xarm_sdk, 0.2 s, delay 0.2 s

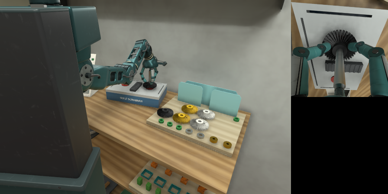R 689 -192 933, 0 0 -100, -76 65 0, 45, tips 0 -31 153, 26 15 152, -27 16 153. Base. Camera -393 -259 1366, 89 8 -45, 9 -100 0
arm.set_servo_cartesian([689.5, -191.8, 933.0, -180.0, 0.2, -130.2])
arm.set_gripper_position(258)
arm.move_thumb(0.0, -30.8, 152.7)
arm.move_index(26.3, 15.2, 152.5)
arm.move_middle(-26.9, 15.5, 152.5)
base.move(0.0, 0.0, 0.0)

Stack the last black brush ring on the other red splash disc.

arm.set_servo_cartesian([690.2, -192.1, 1006.8, -179.9, 0.3, -130.2])
arm.set_gripper_position(284)
arm.move_thumb(0.0, -32.6, 152.6)
arm.move_index(28.2, 16.1, 152.5)
arm.move_middle(-28.9, 16.5, 152.5)
